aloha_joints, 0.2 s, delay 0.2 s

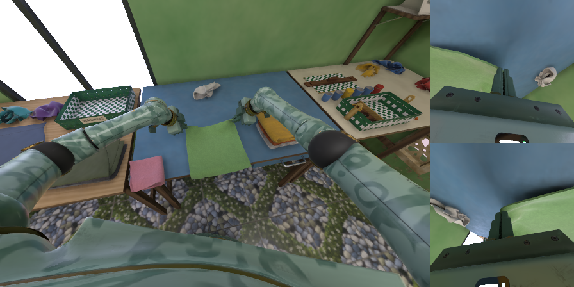R joints 71 1 -67 33 96 -62 -73, 659 -7 856, 26 48 -84, -88 -24 -41, 2. L joints 51 44 -59 92 66 -68 -7, 578 228 856, 48 -20 -85, 84 39 38, 2. Torso joints 344. Base. Head 9 54. Camera 136 11 1370, 57 9 -81, 15 -99 0
[0.895, 0.762, -1.038, 1.613, 1.160, -1.179, -0.125, 0.01, 1.236, 0.026, -1.172, 0.575, 1.683, -1.081, -1.277, 0.02, 0.344, 0.000, 0.000, 0.000, 0.151, 0.949]

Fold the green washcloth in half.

[0.892, 0.760, -1.038, 1.609, 1.146, -1.174, -0.121, 0.00, 1.231, 0.029, -1.175, 0.585, 1.666, -1.055, -1.277, 0.00, 0.344, 0.000, 0.000, 0.000, 0.151, 0.949]
